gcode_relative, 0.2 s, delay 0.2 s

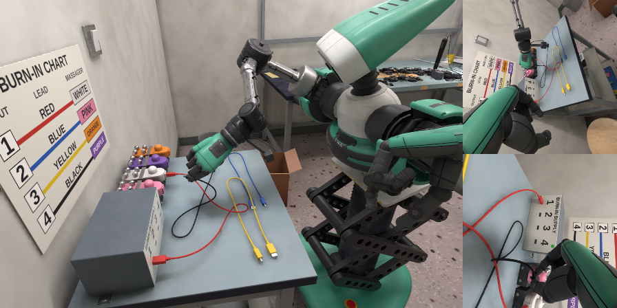R 613 19 98, 52 -48 -71, 68 74 -1, 3, tips 15 35 125, 15 60 127, 7 45 63, -10 43 56, -22 42 51. L 380 400 244, 40 13 -91, -34 94 -1, 14, tips 15 -27 124, 15 -68 126, 6 -44 74, -10 -41 66, -22 -39 60. Base. Camera 637 606 489, -19 -85 -49, -97 24 -4

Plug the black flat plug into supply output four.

T1 G91 G1 X8.0 Y25.0 Z-0.1 A0.0 B-0.1 C10.5 S0.0
T2 G91 G1 X0.0 Y0.0 Z0.0 A0.0 B0.0 C0.0 S13.8
